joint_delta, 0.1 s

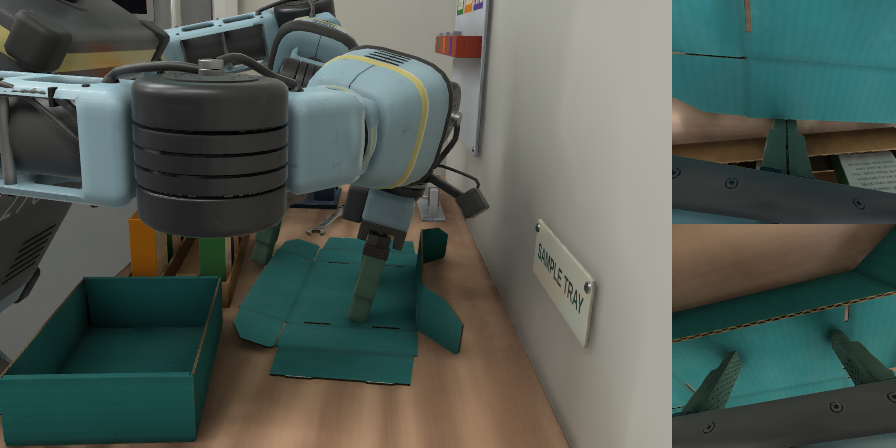R joints 120 20 -88 88 101 -95 71, 492 -65 855, -24 1 -97, -5 -100 0, 95. L joints 137 22 -106 115 -67 72 -105, 362 39 860, -25 -6 -97, -18 -98 11, 0. Torso joints 330. Base. Camera 500 -756 1124, -5 96 -27, 100 6 2

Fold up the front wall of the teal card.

R482497488492486516492501 L519532503528464471540505 B500500500
